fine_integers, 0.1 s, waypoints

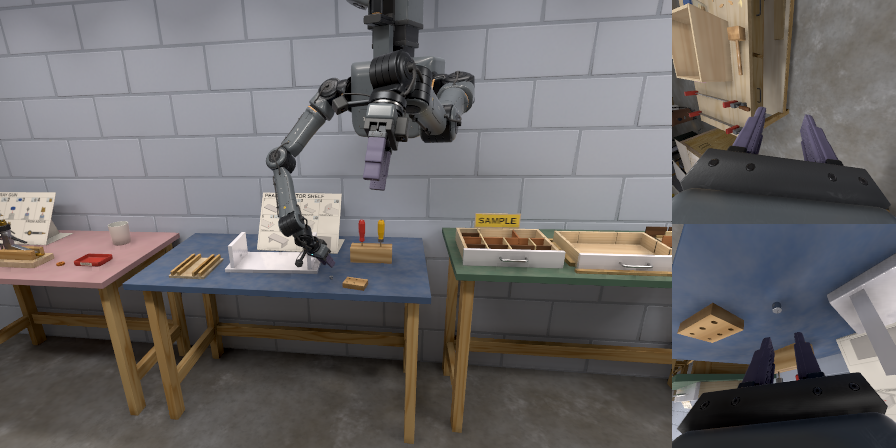R 195 -206 79, -63 11 -77, -16 -99 0, 30. L 811 315 599, 50 7 -86, -84 -23 -50, 50. Base. Camera 1430 620 748, -80 -51 -32, -52 85 -4
19506,-20575,7895,-28921,2382,10446,3015,81055,31516,59923,-21447,16687,-5075,5016,0,0,0

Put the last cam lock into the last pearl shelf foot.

19479,-20478,7695,-28929,2407,10440,3015,81061,31512,59923,-21445,16690,-5076,5016,17,11,6
